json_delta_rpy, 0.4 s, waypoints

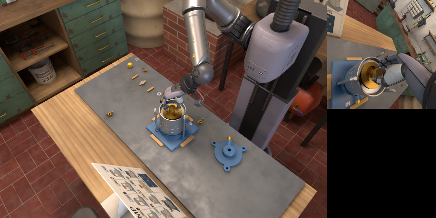R 474 -121 1022, 0 0 -100, 63 -78 0, 25, tips 12 21 104, 20 58 105, 5 58 106, -8 36 47. Base. Camera 883 305 1755, -41 -47 -78, -73 68 -3

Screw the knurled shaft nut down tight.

{"arm": {"position": {"x": -1.8, "y": 0.3, "z": 0.3}, "rotation": {"roll": 0.0, "pitch": 0.4, "yaw": 57.3}, "grip": 0.32, "thumb": {"thumb_x": 0.1, "thumb_y": -0.6, "thumb_z": 0.0}, "index": {"index_x": 0.0, "index_y": 0.4, "index_z": 0.0}, "middle": {"middle_x": 0.0, "middle_y": 0.7, "middle_z": 0.0}, "ring": {"ring_x": 0.0, "ring_y": -2.2, "ring_z": 7.1}}, "base": {"forward": -0.2, "left": 0.1, "turn_left": 0.0}}
